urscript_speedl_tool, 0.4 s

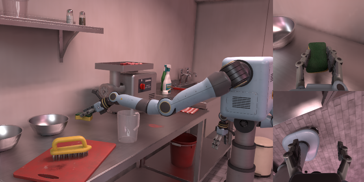R 602 656 1602, -1 100 7, 78 -3 62, 104. L -299 406 1413, -85 50 20, 22 -1 97, 49. Camera 1311, 1 18 98, 100 -4 0

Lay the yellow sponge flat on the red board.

speedl(in_tool([0.000, 0.000, 0.000, 0.00, 0.00, 0.00]), a=5) # right
rq_move(0) # right
speedl(in_tool([0.021, -0.013, -0.016, 0.05, -0.07, -0.04]), a=5) # left
rq_move(141) # left
